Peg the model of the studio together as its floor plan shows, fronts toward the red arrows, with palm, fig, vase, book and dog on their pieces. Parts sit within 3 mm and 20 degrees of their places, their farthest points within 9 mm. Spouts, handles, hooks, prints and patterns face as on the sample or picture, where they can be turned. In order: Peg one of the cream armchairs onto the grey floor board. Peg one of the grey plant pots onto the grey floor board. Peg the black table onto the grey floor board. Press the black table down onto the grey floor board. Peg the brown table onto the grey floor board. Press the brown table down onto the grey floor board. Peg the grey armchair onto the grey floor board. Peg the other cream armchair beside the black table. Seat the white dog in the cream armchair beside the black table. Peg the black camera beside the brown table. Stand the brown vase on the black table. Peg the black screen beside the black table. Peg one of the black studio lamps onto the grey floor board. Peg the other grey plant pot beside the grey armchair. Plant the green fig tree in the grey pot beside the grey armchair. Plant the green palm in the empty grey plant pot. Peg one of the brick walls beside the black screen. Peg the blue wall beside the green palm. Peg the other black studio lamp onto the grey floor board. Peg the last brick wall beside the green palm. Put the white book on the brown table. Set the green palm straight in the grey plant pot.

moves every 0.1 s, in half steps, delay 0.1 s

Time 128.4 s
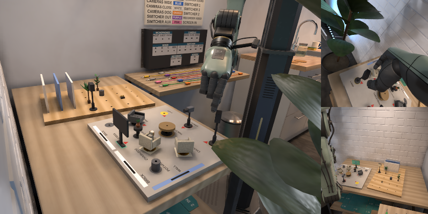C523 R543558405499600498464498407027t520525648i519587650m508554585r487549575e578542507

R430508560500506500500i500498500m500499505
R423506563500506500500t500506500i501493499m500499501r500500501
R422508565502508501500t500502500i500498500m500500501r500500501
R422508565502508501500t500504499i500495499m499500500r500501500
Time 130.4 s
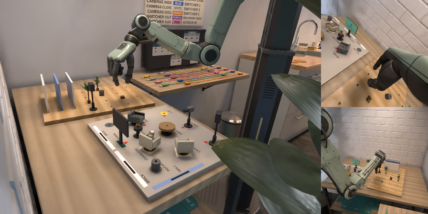C523 R458567476499600497436497423021t520528648i520585650m508552590r487548580e554539515

R421506566501508503500
R422508565502508501500
R424508561500506500500
R429512557499506502500
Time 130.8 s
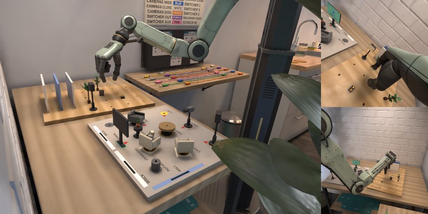C523 R440568490499600497433497426021t520528648i520585650m508552590r487548580e541534518

R446528546
R464542532501504503500
R482544514
R495538504
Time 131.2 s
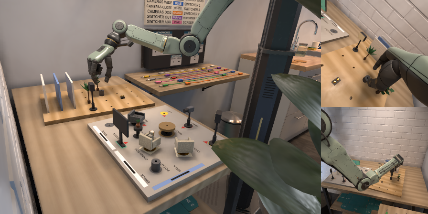C523 R431576498498600496431496428021t520528648i520585650m508552590r487548580e535531521

R501524498502500501500
hold
R501502498
hold
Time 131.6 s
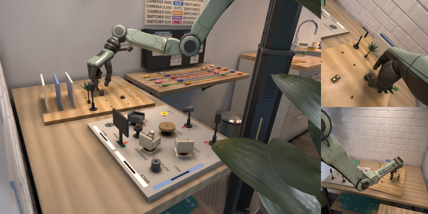C523 R431579497498600497431496428021t520528648i520585650m508552590r487548580e535531521

hold
hold
R500520500t500502500i500497500
R503538499
R503536499t500500501i500499500
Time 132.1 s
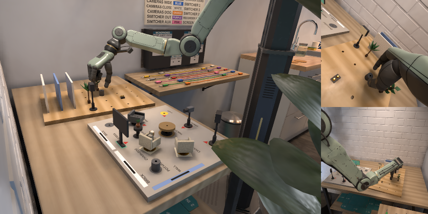C523 R431584497498600497431496428019t520529648i520583650m508552590r487548580e536532520

R500524500t500503500i500498500
R500512500t500501500i500499500
R500504500t501507499i501493499m500500498r500500498
Rt500501500i500499500m500501500r499500500
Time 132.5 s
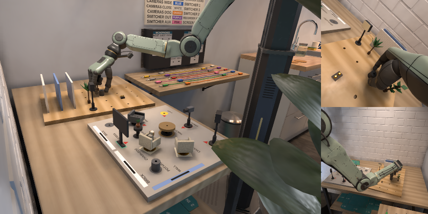C523 R431587497498600497431496428016t520531648i520581650m508552589r487548579e536532520

Rt499503500i500497500r500500501
Rt499503501i500498501m500500501r500500501
Ri500496500
Rt500504500i500495500
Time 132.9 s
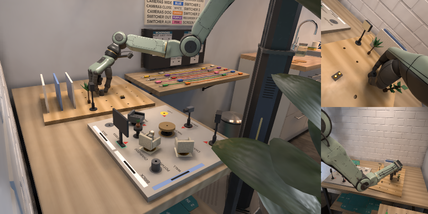C523 R431587497498600497431496428010t519535649i521577650m508552589r486548580e536532520

Rt500506500i500494500
Rt500503499i500499500
Rt501508498i501494498m500500499r500500498
Rt501513496i502488496m500499496r500500496
